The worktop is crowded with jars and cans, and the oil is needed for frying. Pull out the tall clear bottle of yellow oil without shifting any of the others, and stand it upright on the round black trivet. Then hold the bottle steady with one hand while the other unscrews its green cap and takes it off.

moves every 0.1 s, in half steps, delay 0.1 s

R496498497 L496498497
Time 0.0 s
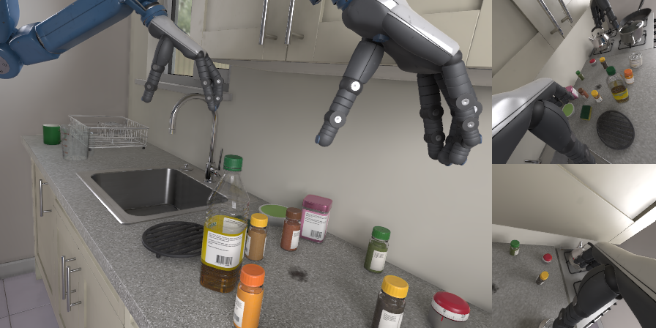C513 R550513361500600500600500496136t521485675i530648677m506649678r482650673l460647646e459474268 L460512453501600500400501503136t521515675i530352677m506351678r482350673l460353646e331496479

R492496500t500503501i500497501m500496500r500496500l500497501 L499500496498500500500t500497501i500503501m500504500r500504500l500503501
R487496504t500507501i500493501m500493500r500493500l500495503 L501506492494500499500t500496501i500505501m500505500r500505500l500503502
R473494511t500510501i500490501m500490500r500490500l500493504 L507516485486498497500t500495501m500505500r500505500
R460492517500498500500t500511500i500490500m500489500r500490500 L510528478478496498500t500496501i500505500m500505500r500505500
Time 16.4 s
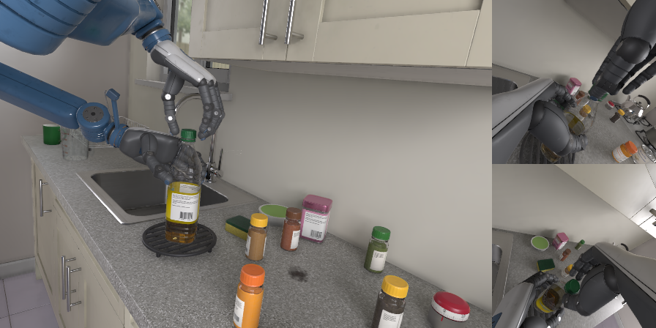C513 R469529441500600501600500503046t521533677i530600678m505601678r482601673l461604655e448480326 L468556440563544436429500429074t521478676i530383678m506382678r482387672l461384655e304494457

R496498497t500501500i500499500m500498500r500499500l500499500
R494498497500498500500t500505500i500495500m500495500r500495500l500495500
Rm500494500
Rt500505500i500495500m500494500r500495500l500495500
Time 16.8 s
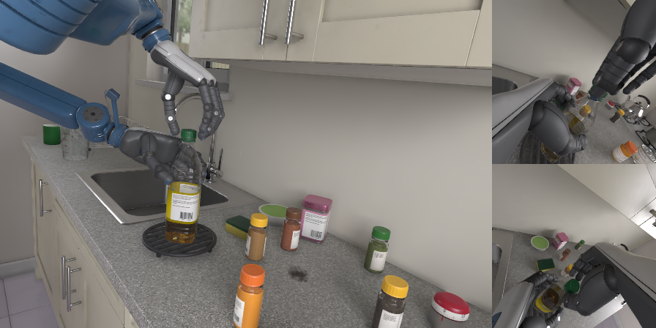C513 R469529440500600500600500504043t521534677i530598678m505598678r482599673l460602655e448479326 L468556440563544436429500429074t521478676i530383678m506382678r482387672l461384655e304494458

R497498495t500504500i500495500m500494500r500495500l500495500
Rt500504500i500495500m500494500r500495500l500494500
Rt500504500i500495500m500499499r500495500l501494500
R498498498500498500500t500499500i500495500r500495500l501494500
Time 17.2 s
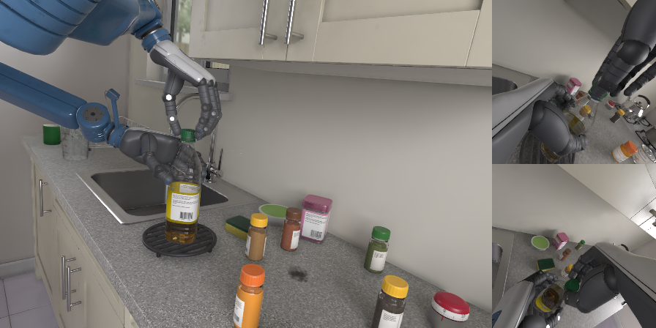C513 R469529440500600500600500504031t522540677i530592678m505592679r482592673l460595655e448480326 L468556440563544436429500429074t521478676i530383678m506382678r482388672l461384655e304493458

R496498497500488500500t500503499i500499499m500497499r500494500l500495500
R496498497500474500500t500507498i500497499m500495499e521488477
R496498497500450500500t501511497i500496498l500498500
R498498498500428500500t500511498i500494499m501495499e550470432
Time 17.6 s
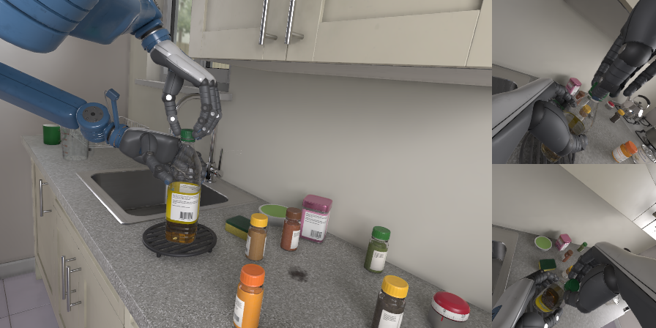C513 R469529440500600500599500513029t522540676i530590678m505591678r482585673l461588655e450479323 L468556440563544436429500429074t521478676i530383678m506382678r482388672l461384655e304493458

R499498496502416500500t500511497
R499498496502412502500t500512497e551458424
R498498498504412503500i499495498
R498498498504414503500e545446445
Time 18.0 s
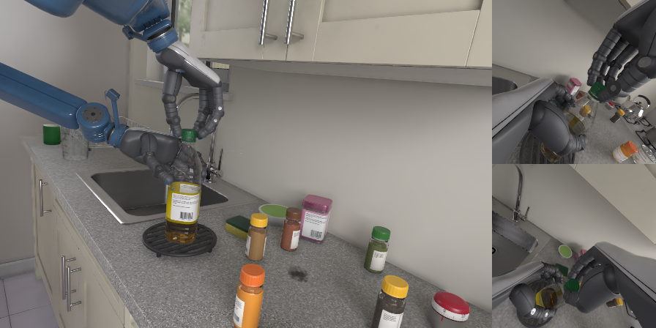C513 R468529440501600498576500564028t522541676i530589678m506591678r482585673l461588655e460471309 L468556440563544436429500429074t521478676i530383678m506381678r482387672l461384655e304494458

R498498498504420503500
R498498498504426503500
R500498498503432505500
R500500498501438504500
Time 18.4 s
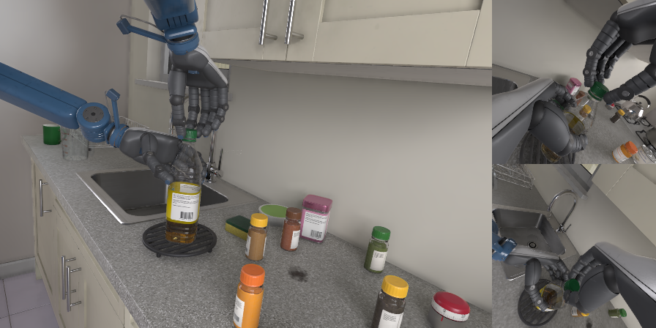C513 R468529440501600499528501596028t522541676i530589677m506591678r482585673l461588655e469459301 L468556440563544436429500429074t522478676i530383678m506381678r482387672l461384655e304494458

R500498498502442502500
R500498498504450503500
R500498500504462503500e489520514
R500498500502476502500
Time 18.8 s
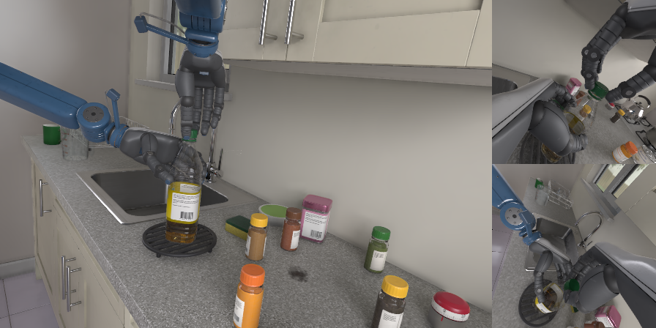C513 R468529440501600499486501599028t523541676i530589677m506590678r482585673l461587655e472452303 L468556440563544436429500429074t522477676i530382678m506381678r482387672l461384655e304494458

Re488520510
hold
hold
hold
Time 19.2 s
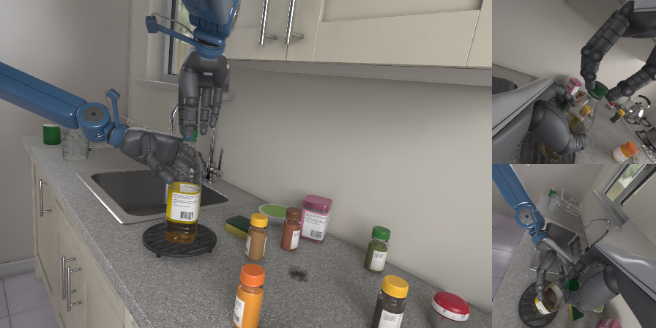C513 R469529440500600500475500597028t523541676i530589677m506591678r482585673l461587655e470456304 L468556441563544436429499429074t522477676i530382678m506381678r482387672l461384655e304493458

Re493512505
Re487526504
Rt498512497i500495499m500495498e483536505
Re478540506
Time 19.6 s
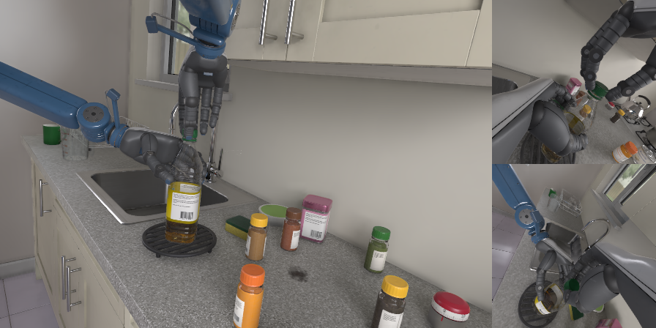C513 R469529440500600500475500597028t523541676i530589677m506591678r482585673l461587655e469458304 L468556440563544436429499429074t522477676i530382678m506381678r482387672l461384655e304493458

Rt499507499i500497500m500497499e480534506
R498500500500502500500t500501500i500499500m500499500
Rt500499500i500500499m500501500r500501500l500501500
Ri500501499
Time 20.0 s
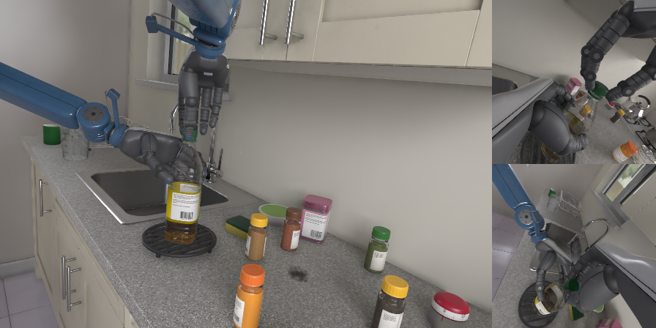C513 R468529440499600500476500597029t523540677i530589678m506590678r482585673l461587655e466464304 L468556440563544436429499429074t522477676i530382678m506381678r482387672l461384655e304494458

Rt500500499i500502500m500502500r500502500l500502500
Rm500502500r500502500l500502500
Rt499497500i500505500m500505500r500505500l500504500 Li499513500m500507499r501502500
Rt498493500i500508500m500509500r500510500l500510500
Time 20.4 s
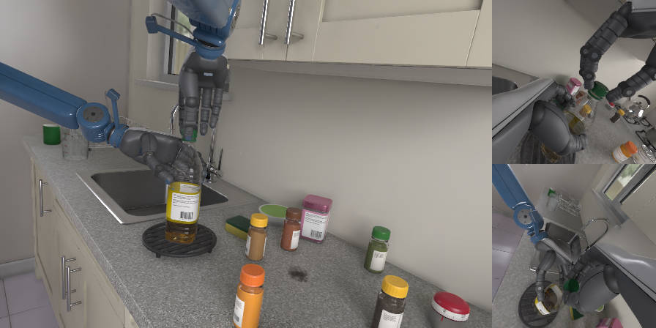C513 R469529440499600500476500597033t523538676i530591678m506592678r482587673l461589655e466464304 L468556440563544436429500429074t522477676i530382678m506381678r482387672l461384655e304494458

R496496497500506498500t498493500m500507499r500512500l500512500
R498496498500516498500t498495500r500510500l500510500
R498496498502530500500t499500500i500502500m500501500
R496498497500546500500t500502500
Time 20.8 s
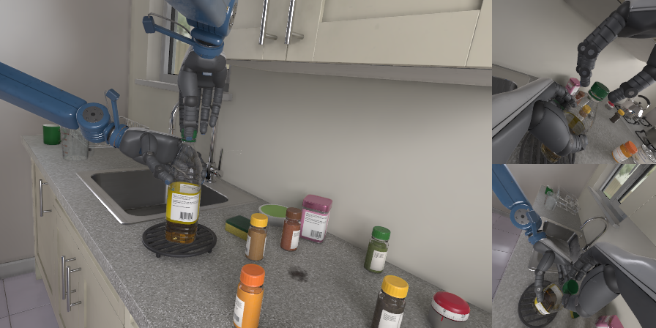C513 R469529440500600500481500598048t522531676i530599678m506600677r482599673l461602655e466464303 L468556440563544436429500429074t521478676i530383678m506382678r482387672l461384655e304493458

R494498497500558500500
R494496499500566498500
R498496500500570498500
R496496499500574498500
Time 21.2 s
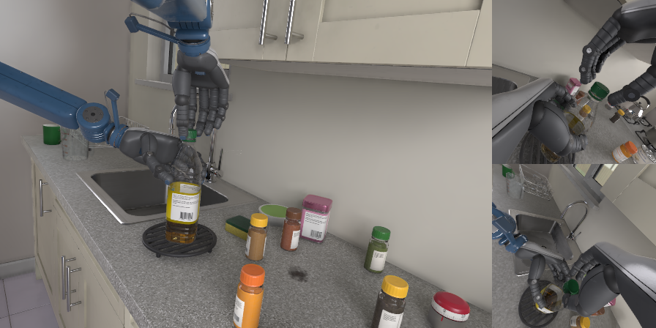C513 R469529440499600500521500598047t521532676i530600678m506601678r482601673l461603655e463470300 L468556440563544436429500429074t521478676i530383678m506381678r482387672l461384655e304493458

R496496499500580498500
R496496501498584498500
R496496501498586498500
R496496501496586497500e452526582
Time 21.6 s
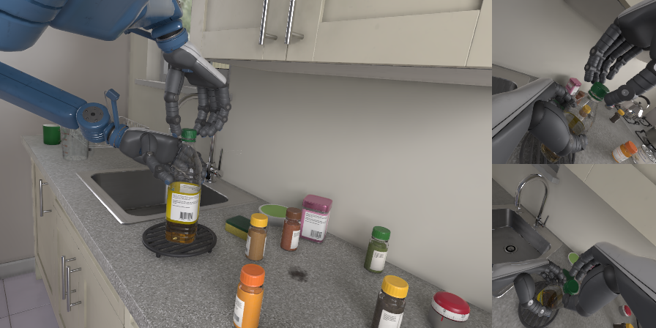C513 R469528440499600501570500571047t521532676i530600678m506601678r482601673l461603655e454481306 L468556440563544436429500429074t521478676i530383678m506381678r482387672l461384655e304493458

R496496499496586497500e473494589
R498496500496576497500e484480584
R498496498496554497500e496474566
R498496498496532499500e504474545
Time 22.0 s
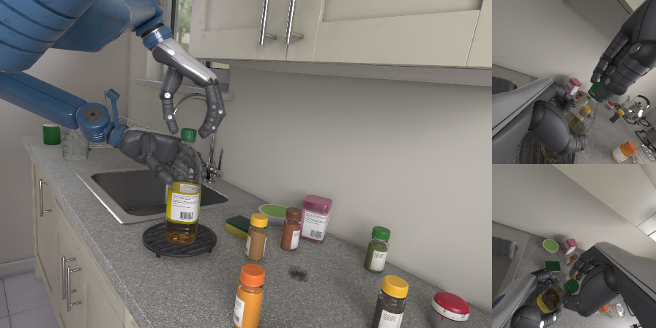C513 R469528440499600502598500519047t522532676i530600678m506601678r482601673l461603655e446484321 L468556440563544436429500429074t521478676i530383678m506381678r482387672l461384655e304493459

R498496498496514499500
hold
hold
hold
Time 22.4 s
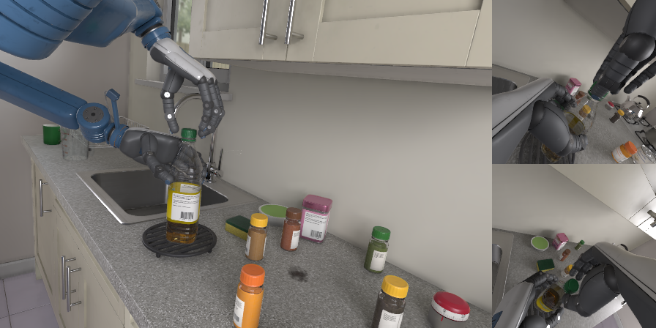C513 R469528440500600500600500504047t522532676i530600678m506601678r482601673l461603655e447481326 L468556440563544436429500429074t521478676i530383678m506381678r482387672l461384655e304493458

Rt500502501i500499501m500497500r500497500l500498500
R496496497500498500500t500504501i500496501m500495500r500495500l500495500
Rt500504500m500495500r500495500
Rt500506500i500493500m500495500r500495500l500495500
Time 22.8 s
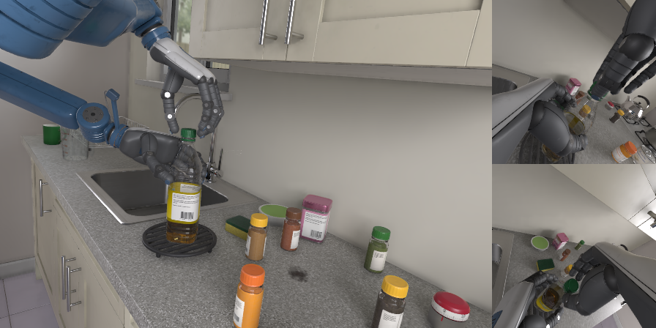C513 R469528440500600500600500505043t522534677i530599679m506598678r482598673l461601655e447481326 L468556440564544436429500429074t521478676i530383678m506381678r482387672l461384655e304493459

Rt500506500i500493500m500495500r500495500l500495500
Ri500493500m500495500r500495500l500495500 Lt500481498i499512499
Rt500505500i500493500m500495500r500495500l500494500
R496498499500498500500t500503499i500496499m500499500r500494500l500493500
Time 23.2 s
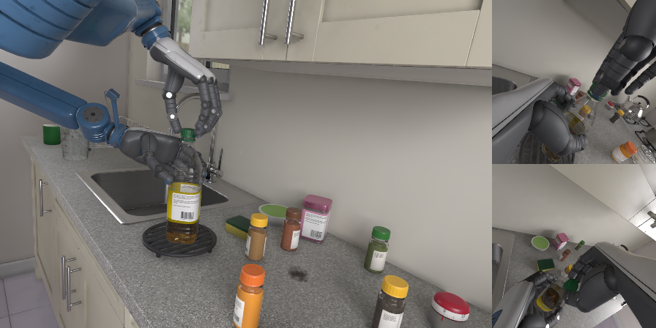C513 R469528440500600500600500505031t522540677i530592679m506592678r482592673l461595655e447481326 L468556440564544436429500429074t521478676i530383678m506382678r482387672l461384655e304493459

R496498499500488500500t500508498i499495498m500499499r500495500
R496498497500474500500t501513496i499494497m500498498
R499498496500450500500t501514496i499492497e538482450
R499498496502428500500i500491498m500496499r500499500
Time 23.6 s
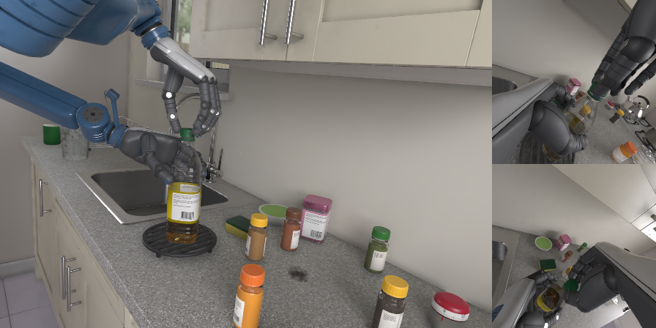C513 R468528440500600500599500514029t522541677i530591678m505592678r482586673l461588655e448480324 L468556440564544436429500429074t522478677i530383678m506382678r482388672l461384655e304493459

R499496496502416500500e554464421
R499496496502412500500
R496496497502412502500
R496496497504414503500e545448445
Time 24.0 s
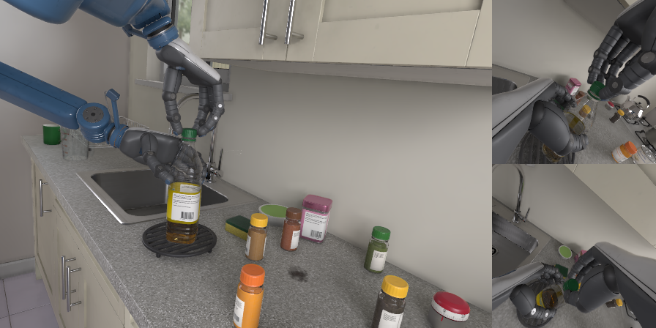C513 R469528440501600499576500565028t522541676i530590679m505591678r482585673l461588655e459473309 L468556440564544436429500429074t523478677i530383678m506382678r482388672l461384655e304493459

R496496497504420503500
R498498498504426503500
R498498498503432505500 Lt498481497m500506499r501500500
R499498496503438505500
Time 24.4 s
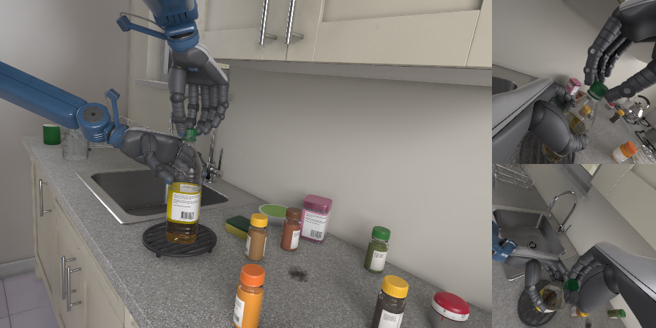C513 R468528440501600499527501596028t522541676i530590679m505591678r482585673l461588655e468461301 L468556440563544436429500429074t523478677i530383678m506382678r482388672l461384655e304493459

R500496498504442503500
R500496500502450502500e501492516 Lt497481497r500502500
R498496500502462502500e488518518
R496492499502478502500
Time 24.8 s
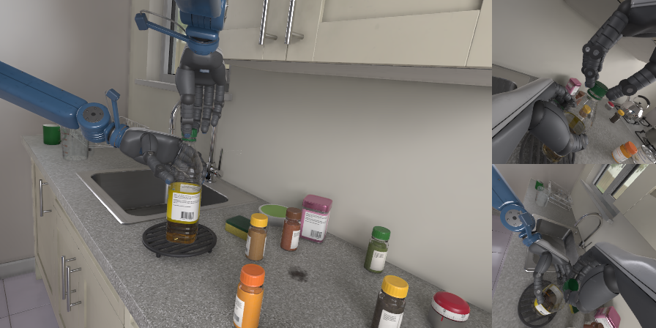C513 R469528440501600500485500599028t522541676i530590679m505591678r482585673l461588655e471455302 L468556440563544436429500429074t523478677i529383678m506381678r483388672l461384655e304493459

R496490499
R498490498
R498494498500500500500
hold
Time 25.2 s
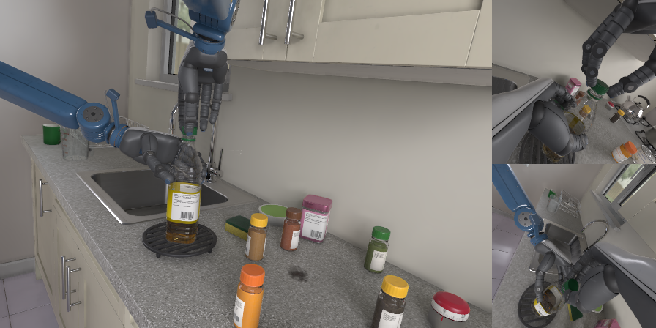C513 R468526440500600500476500597028t522541676i530590679m505591678r482585673l461588655e470457303 L468556440563544436429500429074t522478677i529383678m506382678r483388672l461384655e304493459

hold
R496486499
R497472495
R504458478500506500500
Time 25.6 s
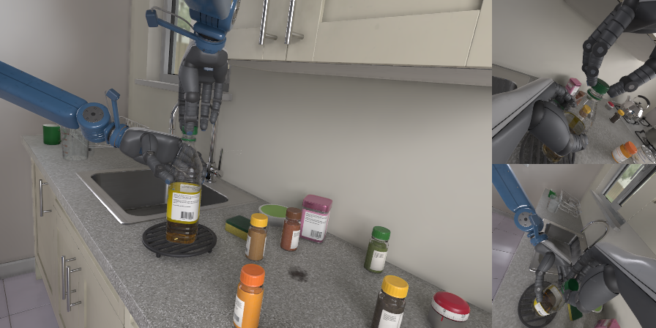C513 R468526440500600500475500597028t522541676i530590679m505591678r482585673l461588655e470456303 L468556440563544436429500429074t522478677i529383678m506382678r483388672l461384655e304493459

R515454454500512500500
R527468424500522500500
R535492401500532500500
R539518391500536502500
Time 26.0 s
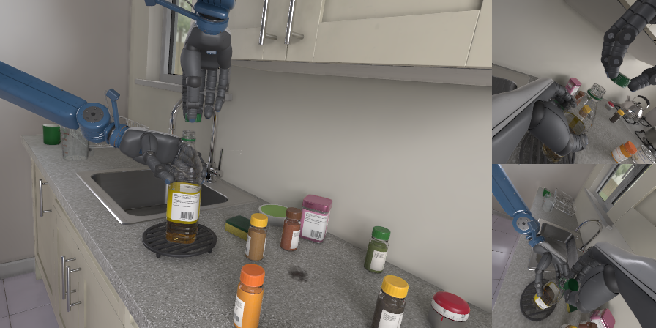C513 R472517432500600500484500599028t522542676i530590679m505591678r482585673l461588655e472453293 L468556440563544436429500429074t522478677i529383678m506382678r483388672l461384655e304493459

R536536397500538502500
R528562418498538502500
R520584439498536500500 L496502501
R512602459498536500500
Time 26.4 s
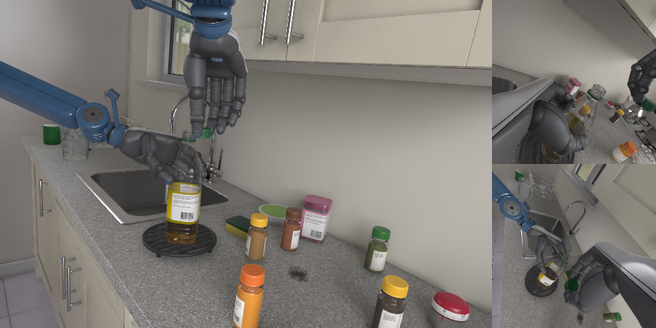C513 R480524411500600501512499599028t522542676i530590679m505591678r482585673l461588655e469459272 L468556440563544436429500429074t522478677i529383678m506382678r483388672l461384655e304493459

R507610473498536500500
R503616484498538498500
R502616490498538498500e441584509
R500616492500538498500e438582517
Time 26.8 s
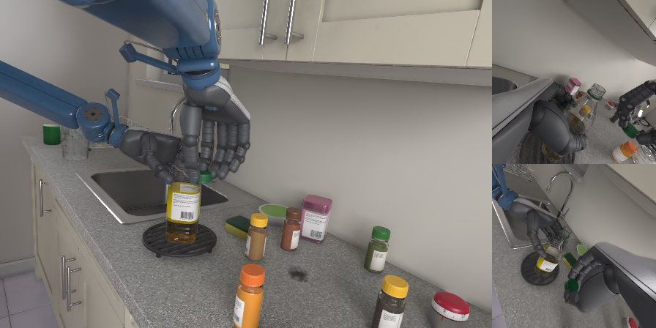C513 R482547405499600500537500593028t522542676i530590679m505591678r482585673l461588655e459474268 L468556440563544436429500429074t522478677i529383678m506382678r483388672l461384655e304493460

R499614494500536498500e433582522
R497616495501536496500e427582529
R496616497499536496500e426576535
R496610497499528496500e436562537
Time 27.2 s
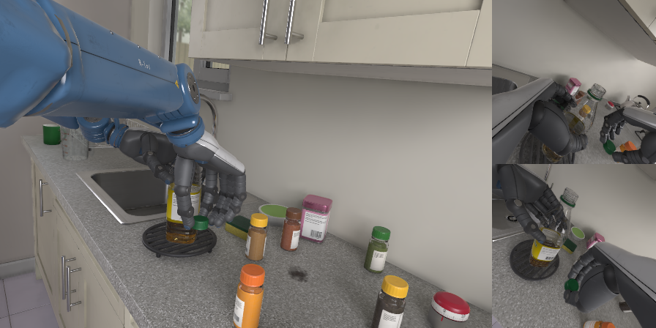C513 R483571403498600500561501579028t522542676i530590679m505591678r482585673l461588655e446491271 L468556440563544436429500429074t522478677i529383678m506382678r483388672l461384655e304493459

R496600497501518496500e449546533
R496580499
R496558499
R498536500500500498500t500512498i499491497m501496498
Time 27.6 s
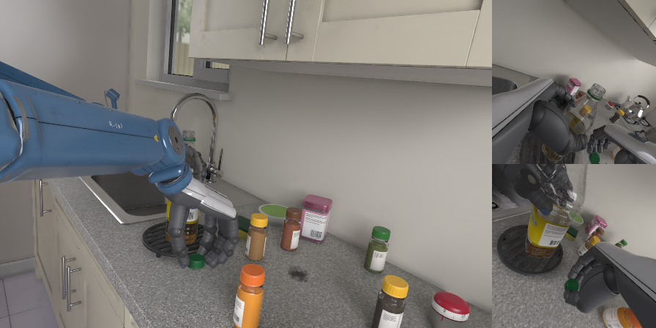C513 R483592403499600500572501570028t522542676i530590679m505591678r482585673l461588655e435500277 L468556440563544436429500429074t522478677i529383678m506382678r483388672l461384655e304493459

R496522499
R496510499
hold
hold
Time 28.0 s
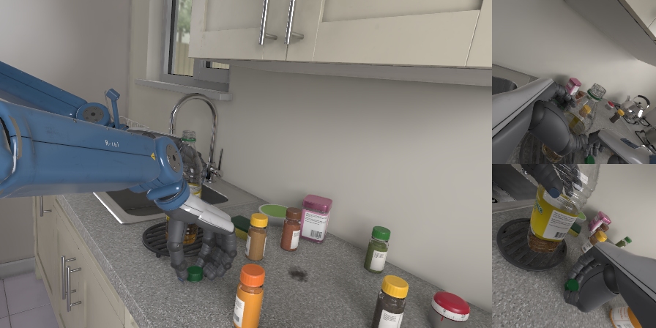C513 R482597403499600500572500570028t521541677i530589678m506591678r482585673l461588655e433502279 L468556440563544436429500429074t522478677i529383678m506382678r483388672l461384655e304493459

hold
R498498498500502500500t501510498i499494499m500497499 L496504497t497486498i500509499m500505499r500501500
Rt500503500i500498500m500499500 Lt499495500i500503500m500502500r500501500
R498498500500502500500t500499500i500501500m500501500 Lt500501500i500499500m500499500r500499500
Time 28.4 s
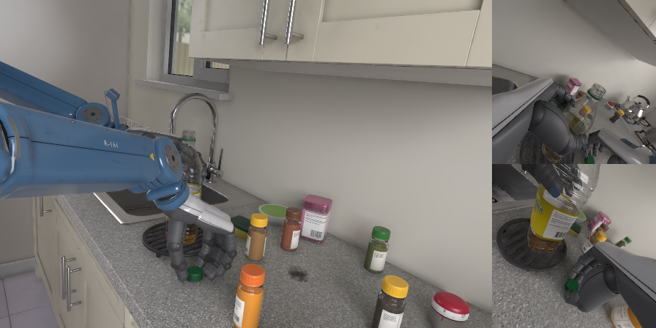C513 R482597403500600500572500569028t521541677i530589678m506591678r482585673l461588655e433502279 L468556440563544436429500429074t522478677i530383678m506382678r483388672l461384655e304493459

Rr500501500l500501500 Ll500499500
Rt500499500m500501500r500502500l500502500 Lt499500500i500499500m500499500r500498500l500498500
Ri500501500m500501500 Lm500499500l500498500
Rt500497500i500503500m500503500r500504500l500504500 Lt499501500i499498500m500497500r500497500l500496500
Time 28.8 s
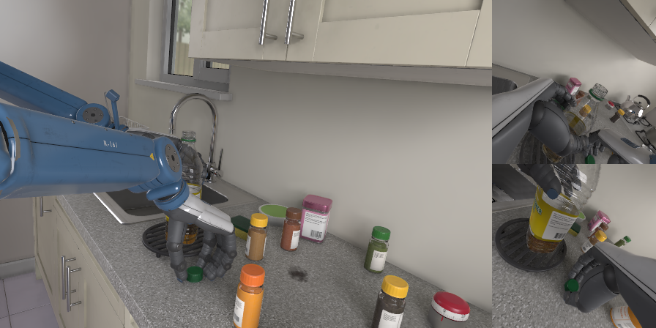C513 R482598403500600500573500569032t520539677i530591678m506592678r482586673l461589655e433503280 L468557440563544436429500429080t523481677i530381678m506380678r483387672l460383655e304493459

R498496498t501494499i500508499m500507500r500508500l500508500 Lt499507500i499494500m500493500r500491500l500492500
R498488498t501492499i500510499m500510500r500512500l501512500 Lt498513500i499489500m500490500r500488500l501491500
R498476498t501491500i500511500m500511500r500512500l501514500 Lt499515500i500488500m500490500r500487500l501491498
R498456498t500492500i500509500m500509500r500513500l500514500 Lt500512500i501490500m500491500r500488500l500491497
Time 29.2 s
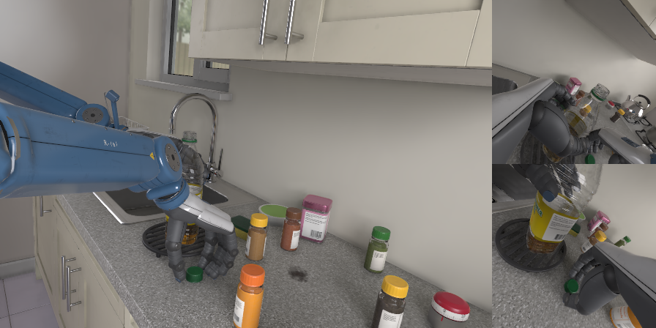C513 R483597403500600500573500569044t521533677i530598678m506599678r482594673l461597655e433502279 L468557440563544436429500429093t522488677i529374678m506373678r483378673l460374655e304493459

R498436498t500495500m500505500r500509500e521484486 L498496500t500510500i501491500m500491500r500489500l500490496
R498416498m500501500r500506500e528478483 L493492503t500509500i500491500m500490500r500490500
R496406497e530474483 L486488510i500495500m500494500l500493497
R498410498e529474487 L471480523i500499500m500498500
